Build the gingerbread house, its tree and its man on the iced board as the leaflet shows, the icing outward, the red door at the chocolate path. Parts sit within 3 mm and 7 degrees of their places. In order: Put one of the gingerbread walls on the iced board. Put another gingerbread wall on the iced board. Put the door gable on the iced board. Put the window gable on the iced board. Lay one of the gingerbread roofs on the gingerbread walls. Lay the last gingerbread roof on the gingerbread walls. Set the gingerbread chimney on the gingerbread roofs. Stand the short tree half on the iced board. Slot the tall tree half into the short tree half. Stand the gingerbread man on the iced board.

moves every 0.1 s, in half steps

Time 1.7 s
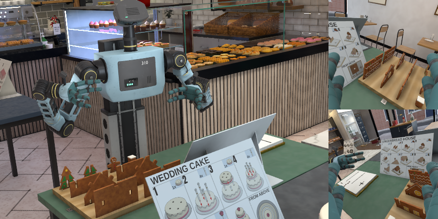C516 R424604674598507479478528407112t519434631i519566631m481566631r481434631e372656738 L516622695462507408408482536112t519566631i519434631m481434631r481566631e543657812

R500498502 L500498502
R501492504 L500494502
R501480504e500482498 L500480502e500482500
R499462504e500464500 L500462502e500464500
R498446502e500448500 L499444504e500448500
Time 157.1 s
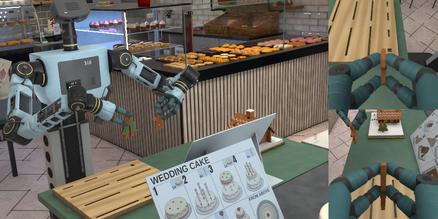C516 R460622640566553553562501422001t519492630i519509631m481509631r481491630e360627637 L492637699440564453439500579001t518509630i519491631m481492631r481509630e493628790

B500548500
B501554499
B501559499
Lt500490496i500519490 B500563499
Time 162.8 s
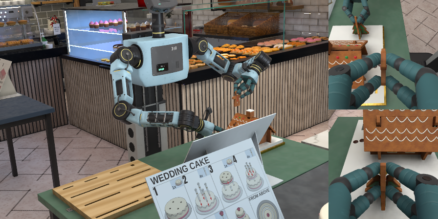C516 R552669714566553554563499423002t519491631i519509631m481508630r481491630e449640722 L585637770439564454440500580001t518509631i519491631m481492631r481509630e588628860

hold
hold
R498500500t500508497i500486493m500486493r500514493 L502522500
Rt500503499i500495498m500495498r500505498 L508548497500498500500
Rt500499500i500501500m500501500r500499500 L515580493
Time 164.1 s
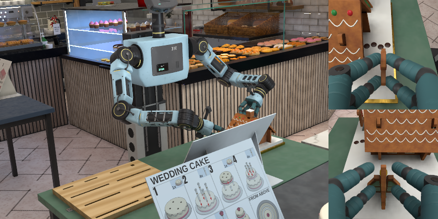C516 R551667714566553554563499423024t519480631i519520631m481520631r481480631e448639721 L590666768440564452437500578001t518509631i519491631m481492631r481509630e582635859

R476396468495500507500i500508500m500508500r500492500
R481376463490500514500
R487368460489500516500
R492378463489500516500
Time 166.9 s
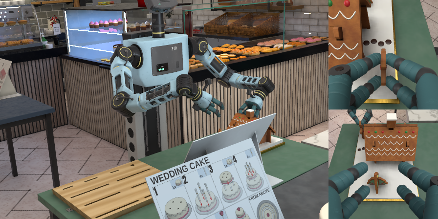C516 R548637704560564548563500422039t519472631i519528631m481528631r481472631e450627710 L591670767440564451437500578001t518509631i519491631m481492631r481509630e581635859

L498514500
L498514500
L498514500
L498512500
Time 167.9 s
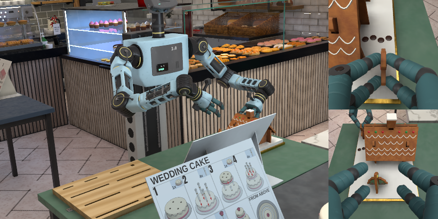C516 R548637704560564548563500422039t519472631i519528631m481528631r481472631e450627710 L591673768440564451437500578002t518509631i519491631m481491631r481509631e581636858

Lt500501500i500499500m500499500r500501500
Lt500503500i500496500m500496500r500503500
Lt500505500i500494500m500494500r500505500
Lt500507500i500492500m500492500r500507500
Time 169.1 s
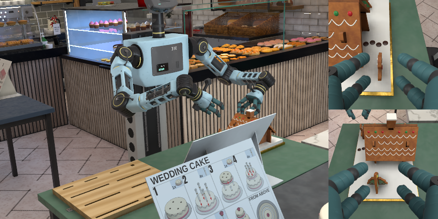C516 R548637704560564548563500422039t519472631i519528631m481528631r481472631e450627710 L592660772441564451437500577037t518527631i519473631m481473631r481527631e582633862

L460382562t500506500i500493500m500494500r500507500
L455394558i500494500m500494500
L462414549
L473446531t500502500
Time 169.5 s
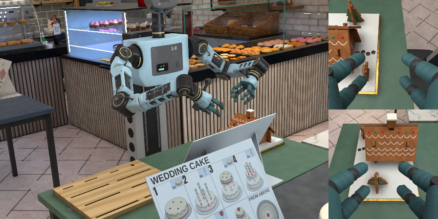C516 R548637704560564548563500422039t519472631i519528631m481528631r481472631e450627710 L586645781441564451437501577048t518532631i519468631m481468631r481532631e581628871

L485472517m500499500
hold
hold
hold
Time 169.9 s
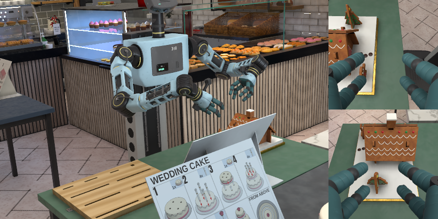C516 R548637704560564548563500422039t519472631i519528631m481528631r481472631e451627710 L585643782440564451437500578049t518533631i519467631m481467631r481532631e580628873

hold
hold
hold
hold
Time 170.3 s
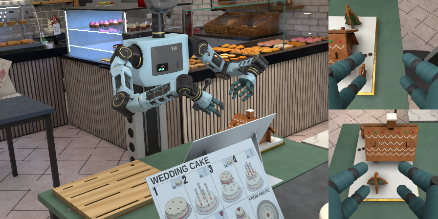C516 R548637704560564548563500422039t519472631i519528631m481528631r481472631e451627710 L585643782440564452437500578049t518533631i519467631m481467631r481532631e580628873

hold
hold
hold
hold
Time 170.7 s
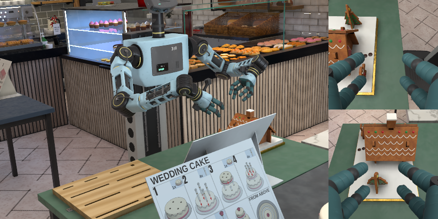C516 R548637704560564548563500422039t519472631i519528631m481528631r481472631e451627710 L585643782440564452437500578049t518533631i519467631m481467631r481532631e580628873

done
